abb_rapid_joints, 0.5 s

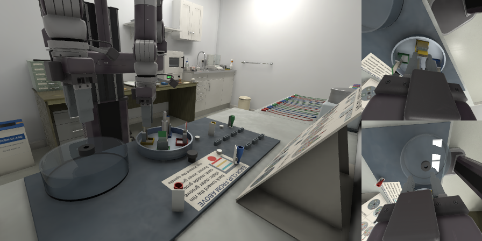R joints 14 16 40 101 -1 23 70, 385 -272 1001, 0 0 -100, -99 -11 0, 43. L joints -41 35 40 87 1 19 -95, 343 -60 920, 0 -1 -100, -70 71 0, 24. Torso joints 825. Base. Camera 815 -388 1129, -65 68 -34, 71 70 3
T_ROB_R: MoveAbsJ [14.2,16.3,39.5,101.2,-0.6,22.8,70.0], vmax, fine, tool0;
T_ROB_R: g_MoveTo 43.3;
T_ROB_L: MoveAbsJ [-41.2,34.6,39.7,86.7,0.8,18.7,-95.1], vmax, fine, tool0;
T_ROB_L: g_MoveTo 24.5;
Set_torso [825.2];
Set_base [0.0,0.0,0.0];

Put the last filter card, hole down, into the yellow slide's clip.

T_ROB_L: MoveAbsJ [-41.2,35.9,39.9,85.9,0.9,17.9,-95.2], vmax, fine, tool0;
T_ROB_L: g_MoveTo 22.6;
Set_base [-0.1,0.2,0.0];
